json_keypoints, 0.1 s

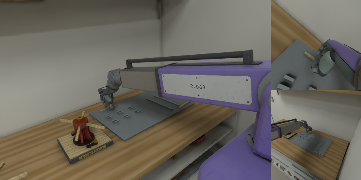R 849 11 22, 0 -1 -100, 100 0 0, 5, tips 17 31 104, 18 65 105, 6 36 86, -9 32 78, -18 33 70. Base. Camera -27 439 498, 76 -54 -37, -60 -79 -7
{"arm": {"points": [849.1, 11.5, 141.5, 836.6, 10.9, 21.5, 861.2, 11.0, 21.5], "thumb": [17.2, 30.8, 103.8], "index": [18.1, 64.6, 104.8], "middle": [6.3, 36.1, 86.4], "ring": [-8.7, 31.6, 77.9], "little": [-18.4, 32.7, 69.6]}, "base": [0.0, 0.0, 0.000]}

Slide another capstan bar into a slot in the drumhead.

{"arm": {"points": [849.1, 11.5, 125.8, 836.9, 11.8, 5.8, 861.0, 11.7, 5.8], "thumb": [17.6, 31.3, 104.4], "index": [18.1, 64.6, 104.7], "middle": [6.3, 36.1, 86.5], "ring": [-9.1, 31.1, 77.2], "little": [-18.2, 32.9, 70.0]}, "base": [0.1, -0.1, 0.000]}
